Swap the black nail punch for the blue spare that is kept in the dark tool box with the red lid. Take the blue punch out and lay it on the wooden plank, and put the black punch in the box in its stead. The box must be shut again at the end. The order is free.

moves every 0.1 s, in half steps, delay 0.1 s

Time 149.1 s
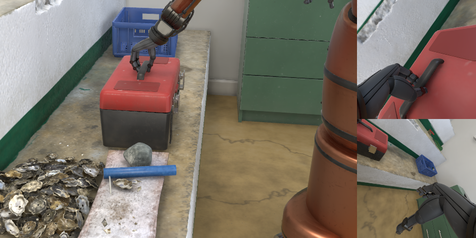C523 R619568667500600500434500575080t513490603i518589604m503590605r489590602e668452648 L477618630500600507596502473012t515475604i515449605m504452605r490452602e542527573

hold
hold
hold
hold
hold
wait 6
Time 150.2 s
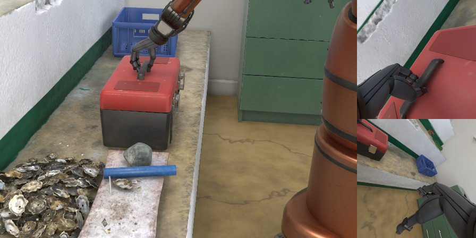C523 R619568667500600500434500575080t513490603i518589604m503590605r489590602e668452648 L477618630500600507596502473012t515475604i515449605m504452605r490452602e542527573

hold
hold
hold
hold
hold
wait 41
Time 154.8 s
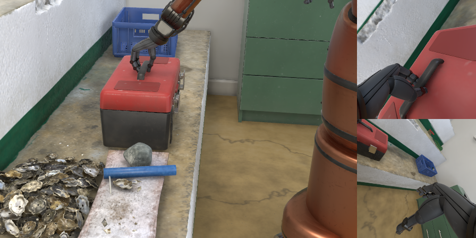C523 R619568667500600500434500575080t513490603i518589604m503590605r489590602e668452648 L477618630500600507596502473012t515475604i515449605m504452605r490452602e542527573

hold
Lt501469486m500507497
L500502500t500484495i501509497m500503498r500502499
Lt500501500i500499500m500499500r500499500
L502502499t500502500i500497500m500497500r500497500
Lt500504500i499496500m500496500r500495500
L502502499t499510500i500489500m500488500r500489500
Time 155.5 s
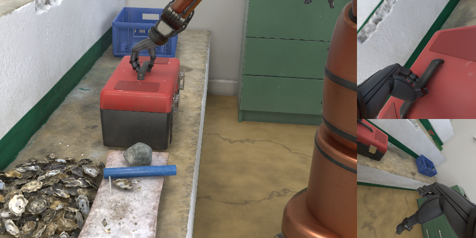C523 R620568667500600500434500575080t513490603i518589604m503590605r489590602e668452648 L477619630500600507596502473017t515478604i515446605m504449605r490450602e543528573

Lt498523499i501475499m500475499r500478501
Lt498538496i501468499m500470500r500468501
Lt498538493i502475499m500471500r500476501
Lt500529491r500484499
Lt499504499m500488500r500490498
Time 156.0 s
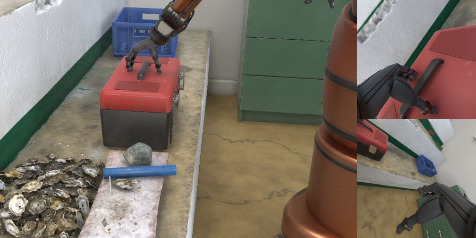C523 R620568667500600500434500575080t513490603i518589604m503590605r489590602e668452648 L477619630500600507596502473081t513520599i517411604m504414605r490417603e543528573

Lt499492503m500493499
Lt499489505i501500500m499495500
L500486500t500493503r500499500
L500462500
L505440497m500503501
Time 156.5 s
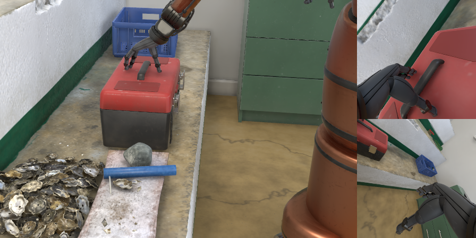C523 R619568667500600500434500575080t513490603i518589604m503590605r489590602e668452648 L477615630500600507596502473081t513511603i518412605m503406605r490410602e542524572

L514430494499500502500m500504500
L536434481499498504500
L567448467500496508500e492412461
L586460457499494510500e495426451
L591466457499494512500
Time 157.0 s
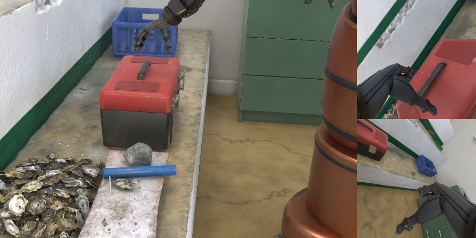C523 R620568667500600500434500575080t513490603i518589604m503590605r489590602e668452648 L490600624494600506597507476081t513511603i518412605m503410605r490410602e540502563

L593470457499494512500
L595470456499492510500
L593472455499492510500
L586474457499494510500e505476489
L571480468498496508500e504486495
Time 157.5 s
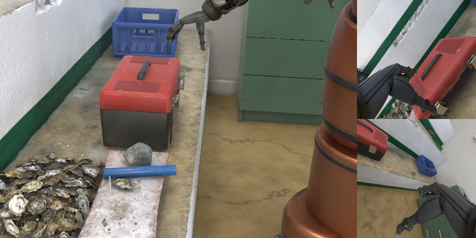C523 R620568667500600500434500575080t513490603i518589604m503590605r489590602e668452648 L515592612482598505597518481081t513511603i518412605m503410605r490410602e541490557

L548488478498496506500
L527492487
L510496494
hold
hold
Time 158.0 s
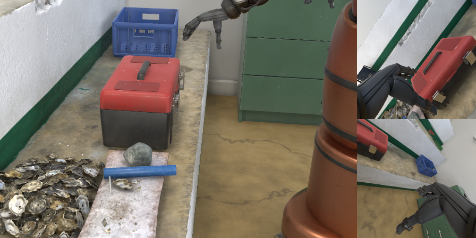C523 R620568667500600500434500575080t513490603i518589604m503590605r489590602e668452648 L522590608480598504596521483081t513511603i518412605m503410605r490410602e542489557

hold
hold
hold
hold
hold
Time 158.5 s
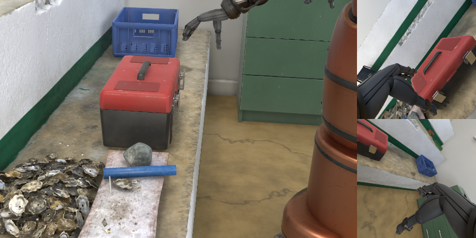C523 R620568667500600500434500575080t513490603i518589604m503590605r489590602e668452648 L522590608480598504596521483081t513511603i518412605m503410605r490410602e542489558

hold
hold
hold
hold
hold
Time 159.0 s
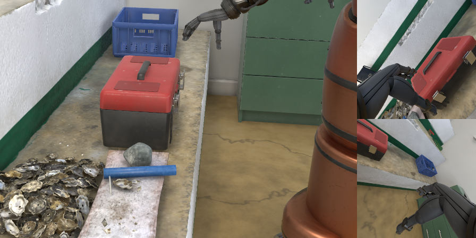C523 R620568667500600500434500575080t513490603i518589604m503590605r489590602e668452648 L522590608480598504596521483081t513511603i518412605m503410605r490410602e542489558

done
